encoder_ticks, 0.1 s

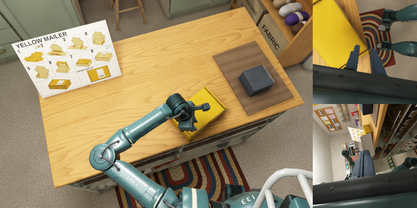R joints 34 86 -61 64 -1 88 -28, 397 -479 161, 38 91 -17, -2 -18 -98, 0. L joints 79 66 -74 116 -75 79 -41, 399 203 176, -1 -42 -91, -100 0 1, 24. Torso joints 443. Base. Camera 75 317 1139, 38 5 -92, 13 -99 0
2434,3022,1355,2775,2038,3048,1726,0,2943,2795,1204,3370,1190,2942,1584,24,443,0,0,2048

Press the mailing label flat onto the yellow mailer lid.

2436,3020,1355,2773,2035,3049,1727,0,2942,2795,1204,3369,1189,2941,1584,24,443,-15,20,1978
